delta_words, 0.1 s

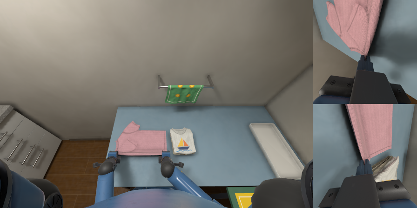R 59 876 249, 0 83 56, 0 -56 83, 4. L -279 875 248, -12 82 56, -4 56 -83, 4. Base. Head 0 52. Camera 930, 0 78 62, 100 0 0

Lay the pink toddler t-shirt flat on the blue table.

R down 15 near 12 tipnear 2 close 4 L down 15 near 12 tipnear 1 close 1 B500500500 E500501
